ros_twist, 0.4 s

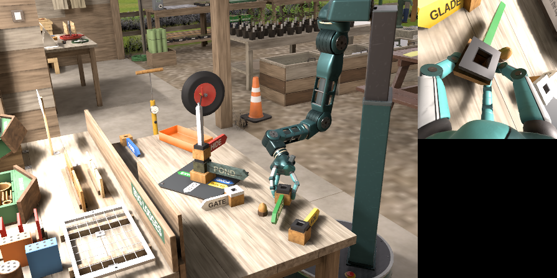R 208 422 52, 0 76 -65, 100 0 1, 46, tips 0 -60 155, 15 9 154, -15 8 154. Base. Camera -121 1880 892, 36 -86 -38, -93 -37 -5

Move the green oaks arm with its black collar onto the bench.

twist: {linear: {x: -0.006, y: 0.000, z: -0.056}, angular: {x: 0.00, y: 0.00, z: 0.01}}
gripper: {position: 0.031}
thumb: {thumb_x: 0.000, thumb_y: 0.000, thumb_z: 0.000}
index: {index_x: 0.000, index_y: 0.000, index_z: 0.000}
middle: {middle_x: 0.000, middle_y: 0.000, middle_z: 0.000}
cmd_vel: {linear: {x: 0.000, y: 0.000}, angular: {z: 0.000}}
